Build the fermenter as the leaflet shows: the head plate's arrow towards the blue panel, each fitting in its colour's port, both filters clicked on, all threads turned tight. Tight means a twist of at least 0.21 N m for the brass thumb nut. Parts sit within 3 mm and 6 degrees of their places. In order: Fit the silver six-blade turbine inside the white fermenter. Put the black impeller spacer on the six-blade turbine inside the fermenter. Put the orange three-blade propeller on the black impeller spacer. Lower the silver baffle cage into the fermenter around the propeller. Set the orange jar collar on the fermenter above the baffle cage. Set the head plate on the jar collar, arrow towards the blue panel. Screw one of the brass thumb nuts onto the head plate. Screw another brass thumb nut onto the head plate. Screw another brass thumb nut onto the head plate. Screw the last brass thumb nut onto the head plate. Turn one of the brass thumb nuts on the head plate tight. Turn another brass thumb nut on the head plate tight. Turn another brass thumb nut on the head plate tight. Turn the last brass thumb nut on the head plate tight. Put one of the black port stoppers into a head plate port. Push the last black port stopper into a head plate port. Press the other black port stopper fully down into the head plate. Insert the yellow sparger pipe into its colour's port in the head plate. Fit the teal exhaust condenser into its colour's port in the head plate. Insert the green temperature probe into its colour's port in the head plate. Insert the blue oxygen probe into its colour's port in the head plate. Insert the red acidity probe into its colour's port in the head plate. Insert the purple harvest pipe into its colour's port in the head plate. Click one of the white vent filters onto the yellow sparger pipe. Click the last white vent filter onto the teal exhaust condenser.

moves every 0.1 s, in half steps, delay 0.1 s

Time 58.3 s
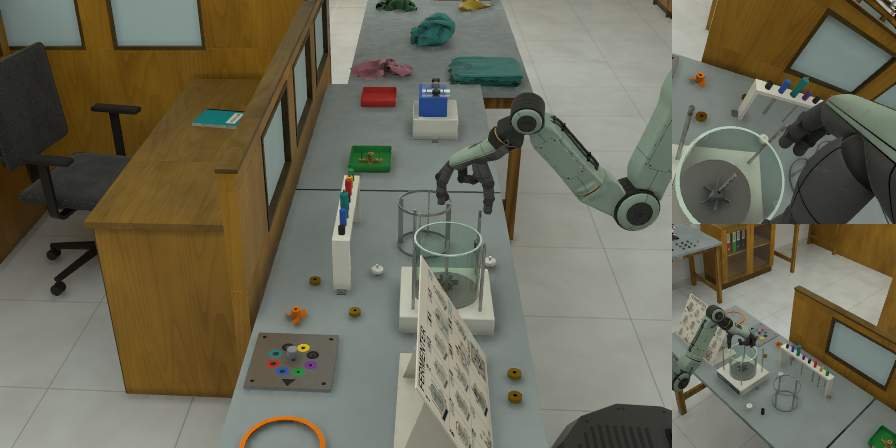C529 R571715659500600496418502558090t519503648i531612650m508613650r486548579e662715650

R596512546502510499500t500512500i500490500m500489500
R590520554502510499500t500512500i500489500m500489500
R582524564503510497500t500510500i500489500m500489500
R564526577503510497500t500509500i500489500m500489500
R541528589503510500500t500508500i500489500m500489500
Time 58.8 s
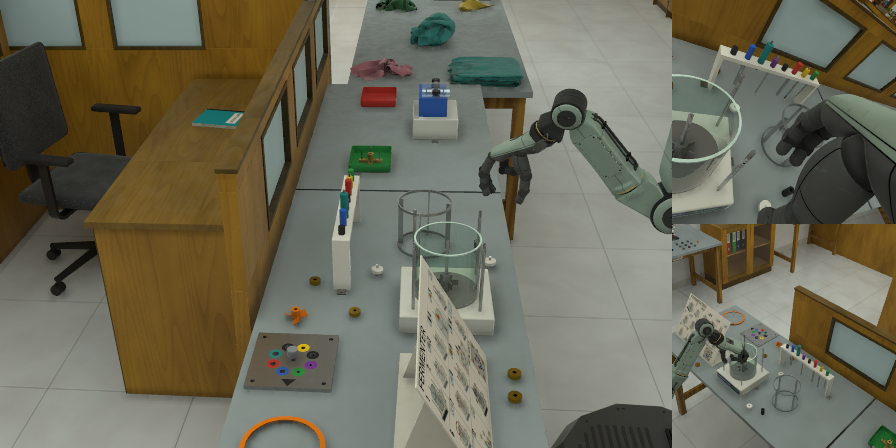C529 R596718674499600498424501565058t519520649i531598650m508596650r486548579e686719651

R512528596503510500500t500507500i500489500m500490500
R488526598504512499500t500501500i500495500m500495500
R468530597504512499500t500502500i500495500m500497500
R458536592503510500500t501500500i500499500
R456546583504510502500t501506499i500497499m500497499r500500499
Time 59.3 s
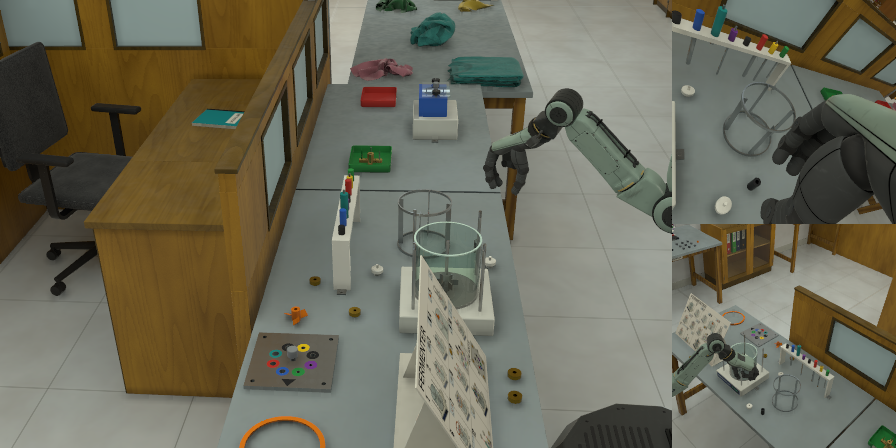C529 R598726699499600499431500573038t519527649i531585650m508584650r486548579e686719651

R461560574504510502500t500501500i500498500m500499500r500500501
R471578558504510502500t500503500i500498500m500499500r500501500
R477592541504510502500t500507499i499496500m500497500r500501497
R486600523504510502500t500501500i500499500m501500500r501500500
R494596511504510502500t500498500i500501500m500501500r500499501
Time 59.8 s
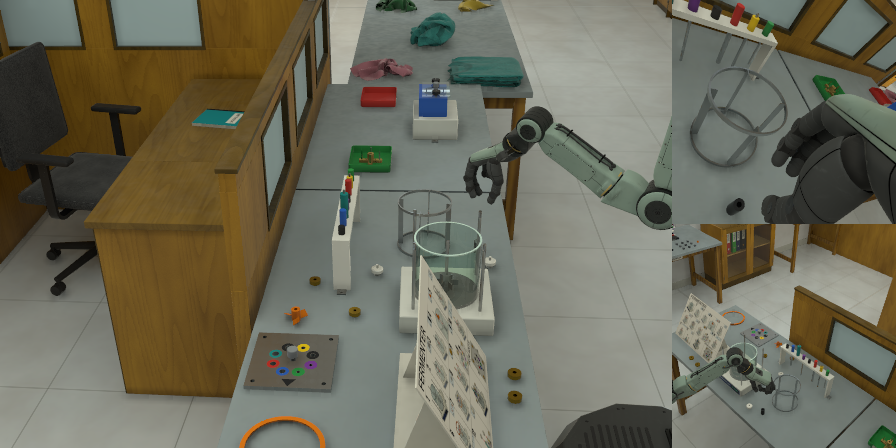C529 R589744718499600501438499579031t520532648i531582650m508582649r486549579e681718655

R497580503504508502500
R499558498
R499532498
hold
hold
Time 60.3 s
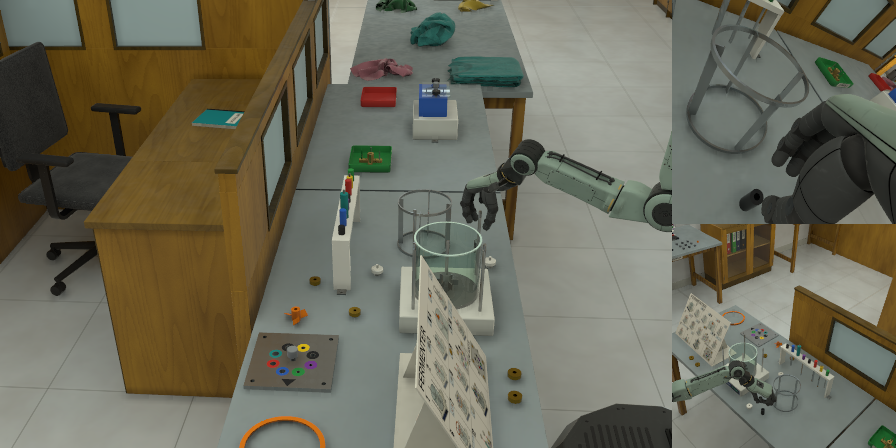C529 R588763719498600503443497582033t520530648i531583650m508583649r486548580e684718653

hold
hold
R502524499
R503550500
R503554500
R501546502
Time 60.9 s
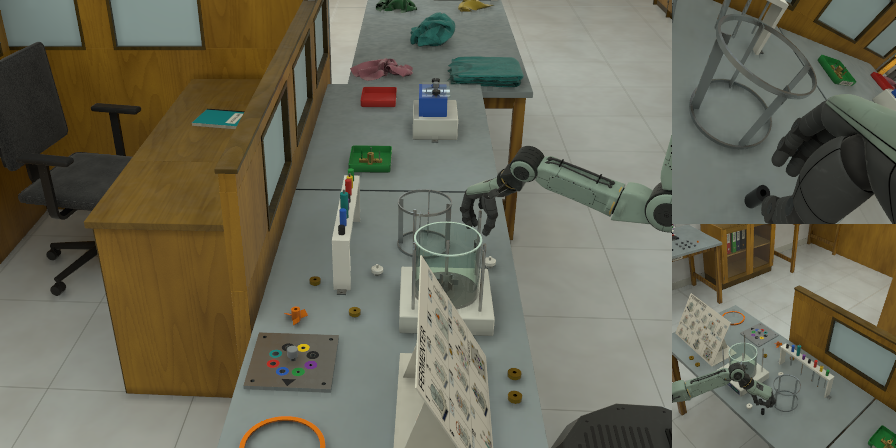C529 R588768719498600503442497582033t520530648i531583650m508583649r486548580e685719653

R501538502
R500530500i500499500m500499500
R500522500t500504500i500496500m500496500
R500516500
R500508500i500496500m500496500
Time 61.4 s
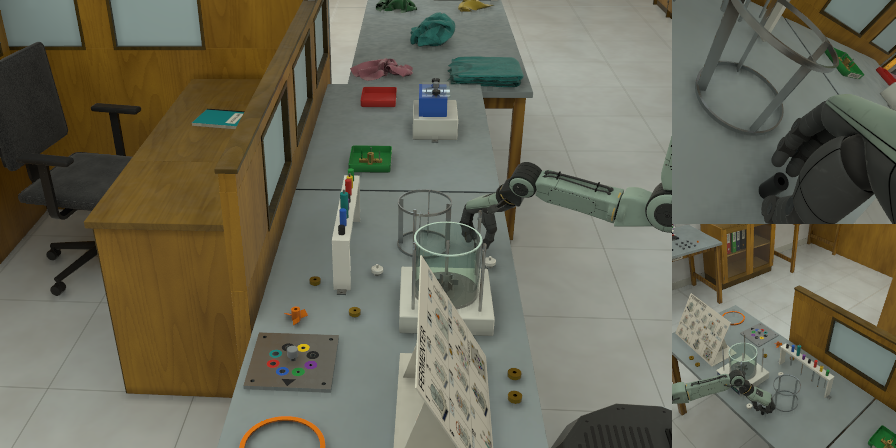C529 R588778719498600503442497582032t520531648i531581650m508582649r486548580e685719652

Rt500501500i500499500m500499500
Rt500505499i500497499m500498499r500501498
Rt500501500i500498500m500498500r500501500
Rt500503500i500496500m500496500
Rm500497501r500500501
Rt500502501i500496501m500496501
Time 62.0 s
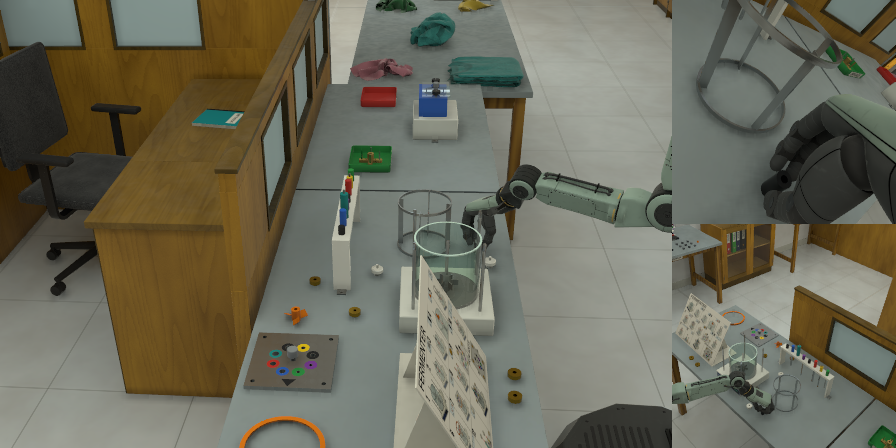C529 R588779719498600503442497582020t520536648i531575650m508575649r486549579e685719652

Rt500503500i500496500m500496500
Rt499503500i500495500m500495500
Rt499504500i500494500m500495500
Rt500501500i500495500m500495500
Rt500502499i500499499m500499499
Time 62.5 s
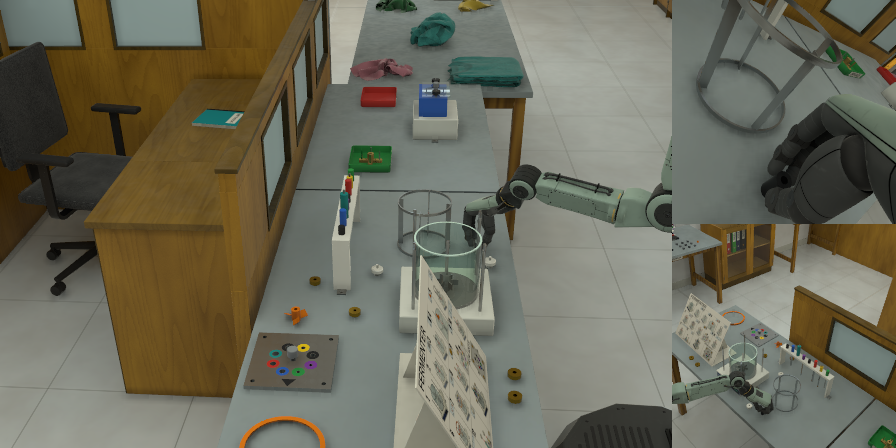C529 R588779719498600503442496582011t519539649i531569651m508570650r486549579e685719652

Rt501507498i499498498m500498498r500500498
Rt502513496i499497498m500497497r500500496
Rt502513496i499495498m500495497
Rt501512497m500495498r500500497
Ri499494498r500500497
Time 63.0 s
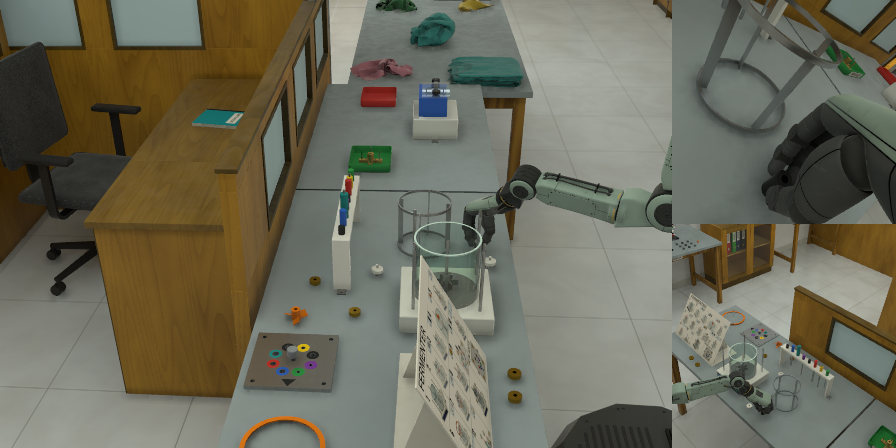C529 R588779719498600503442497582009t520541648i531569650m508569649r486549576e685719652

Rt501510497r500500497
Rr500501497
Rr500501497
R500486500
R500460497500498500500r500501497
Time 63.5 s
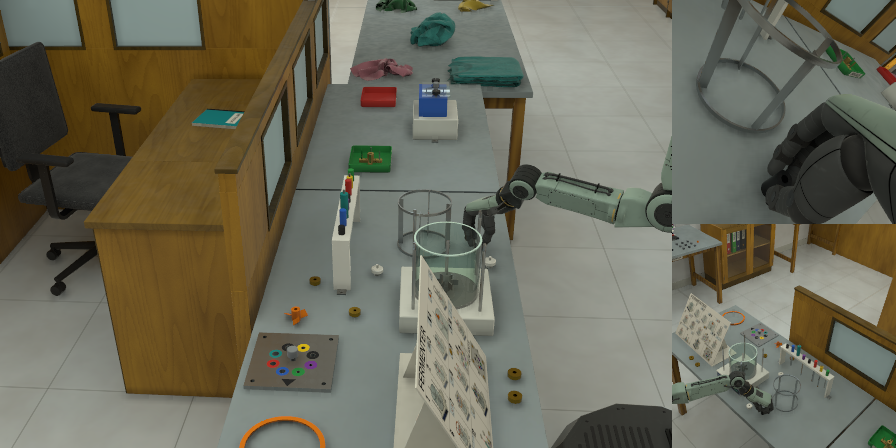C529 R588779719498600503442497582009t520541648i531569650m508570649r486550571e685719652

R502434493500494500500
R507414486500488500500
R515406474500484500500r500501498
R521408460499482498500
R525416446499480498500
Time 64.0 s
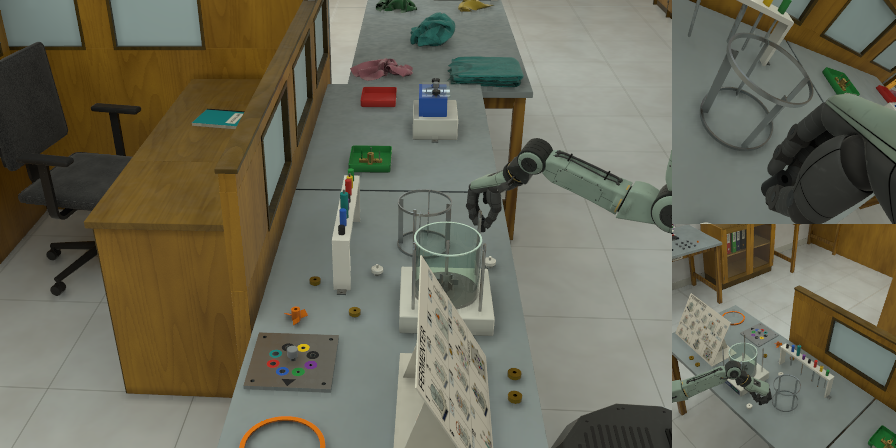C529 R591758715497600503435496576009t520541648i531569650m508569649r486551568e688719651

R528424438499480498500
R531430433499480498500
R535436427499482498500
R532438421497482500500
R524440418497480500500
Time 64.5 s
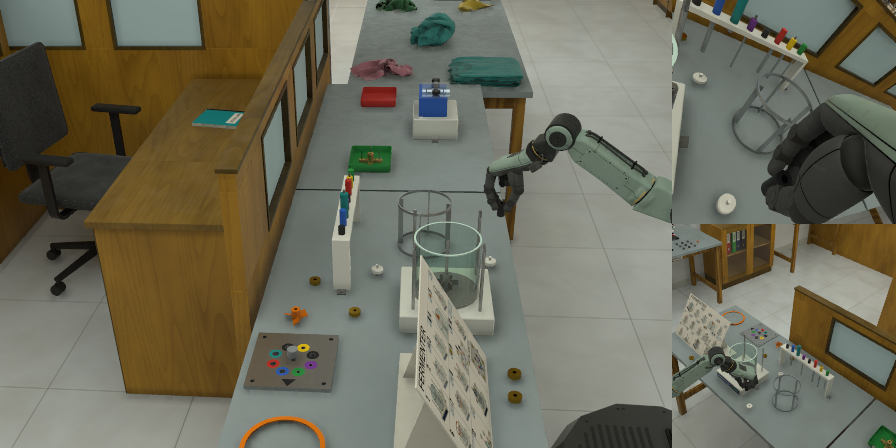C529 R599738697497600503422496563009t520541648i531569650m508569649r486551567e696718646

R511438419499480498500
R495436422499480498500
R475436426499480498500
R456436432497482500500
R442438439496482498500
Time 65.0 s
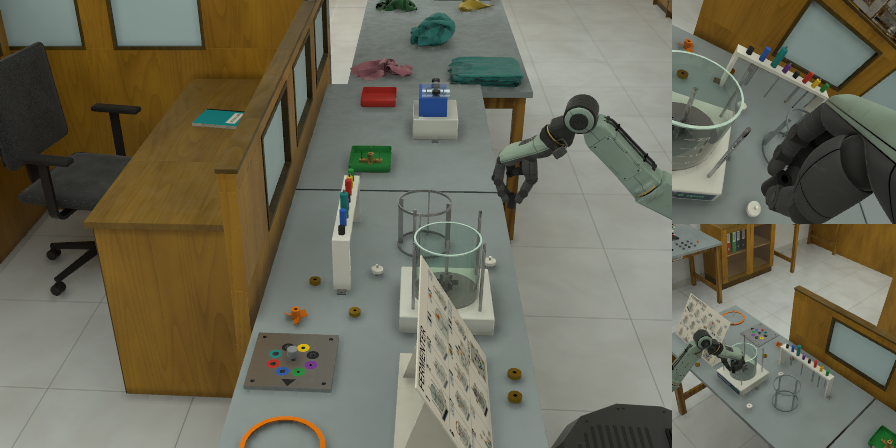C529 R598721676497600503412496548009t520541648i531569650m508569649r486551567e696718648

R430442447499480498500
R421446455499480498500
R416450459497482500500
R412460460497482500500
R409474460498480501500
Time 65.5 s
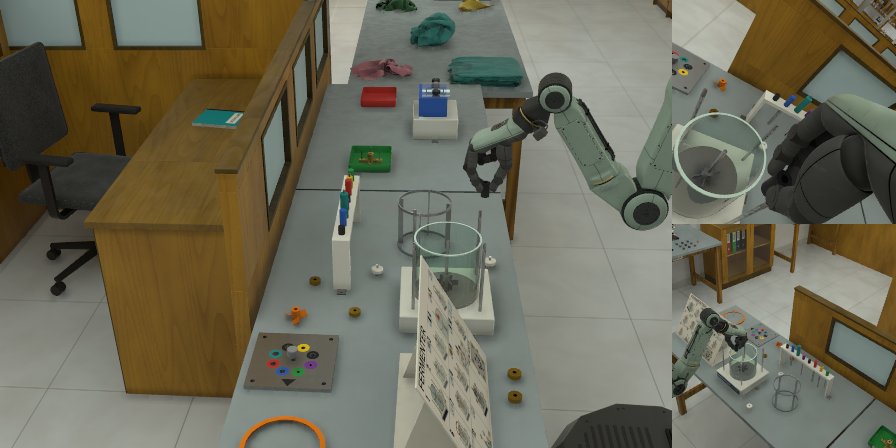C529 R578706663497600501405497532009t520541648i531569650m508569649r486551567e667716652

R415502463498480501500
R427540468498482501500
R449570478500482503500
R475588490500482503500
R492586497500486503500
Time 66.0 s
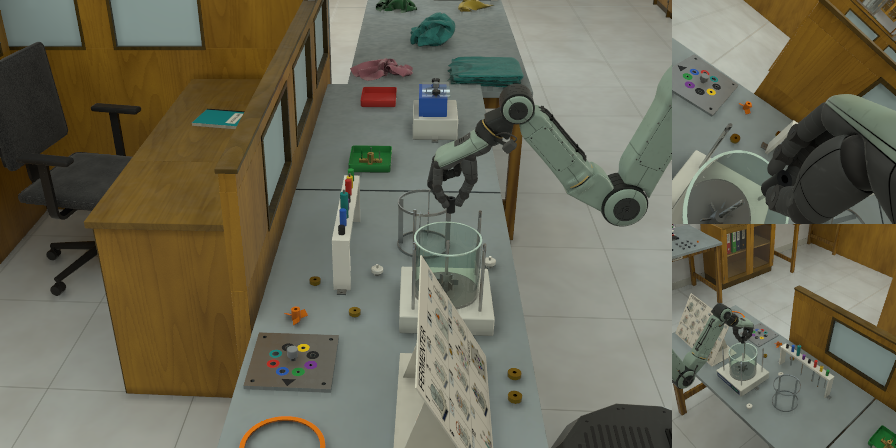C529 R559714654498600501401498514009t520541648i531569650m508569649r486551567e655713652

R500570500500492503500
R503546500
R503520500498500501500
R501506502
hold
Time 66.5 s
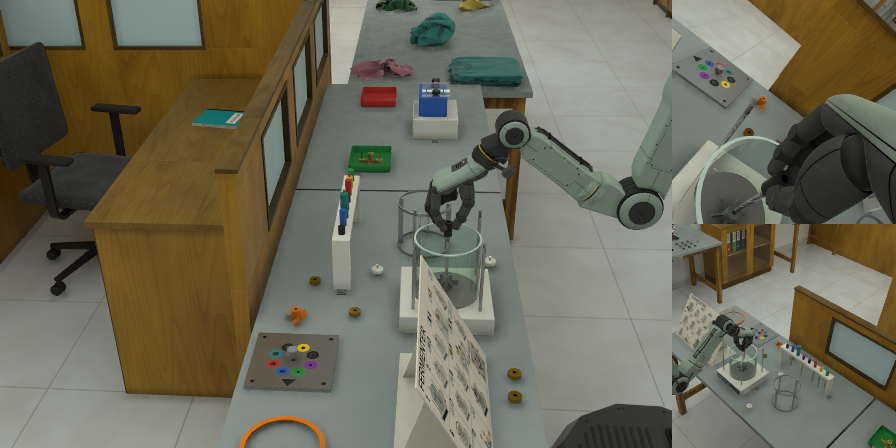C529 R559727654497600500400497508009t520541648i531569650m508569649r486551567e664716652

hold
R501508502
R503516503
R501520502
R500520500
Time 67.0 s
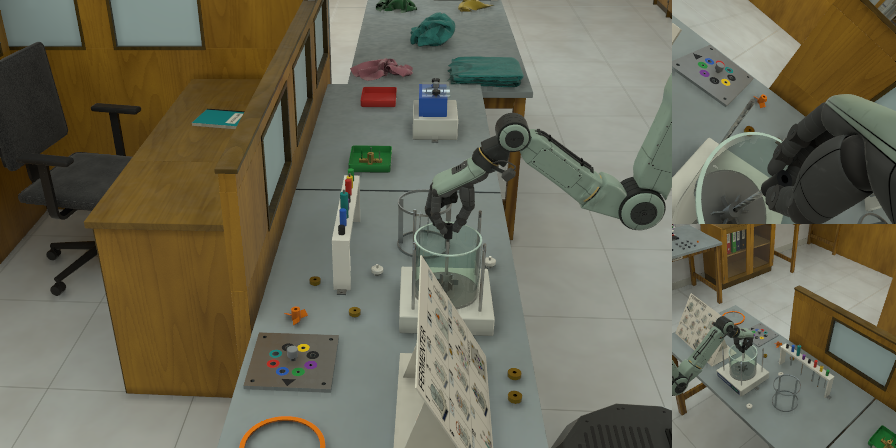C529 R559729654497600500400497509009t520541648i531569650m508569649r486551567e665716652

R502518499
R500514500
R500508500
hold
hold
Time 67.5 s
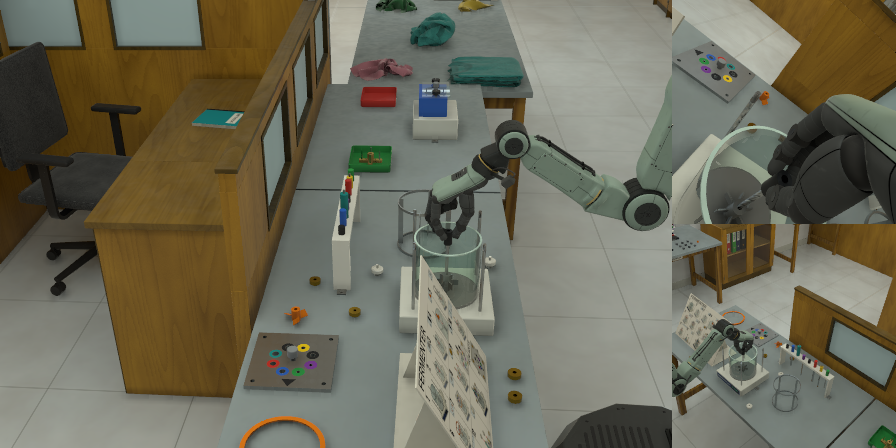C529 R559733654497600500400497509009t520541648i531569650m508569649r486551567e667716652

hold
R500528500
R500556500
R501564502
R501560502
R500550500
